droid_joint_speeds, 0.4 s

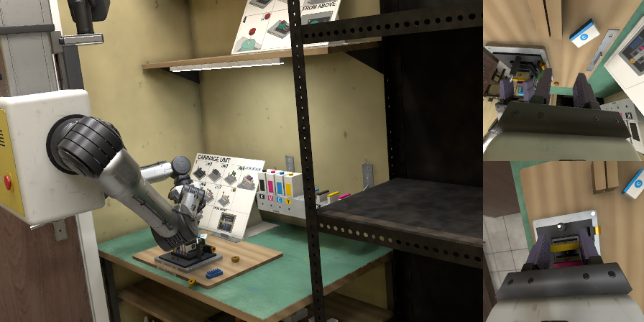R joints 38 -16 -53 58 46 -68 134, 473 245 95, -5 57 -82, 100 8 0, 49. L joints 41 33 -29 62 68 -92 91, 593 345 122, -4 -42 -91, 100 -9 0, 38. Torso joints 494. Base. Camera -376 -1344 678, 57 80 -20, 80 -59 -10

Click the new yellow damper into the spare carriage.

[0.01, 0.00, 0.01, 0.05, 0.00, -0.07, 0.04, 0.34, 0.00, 0.00, 0.00, 0.00, 0.00, 0.00, 0.00, 0.59, 0.001, 0.000, 0.000, 0.000]
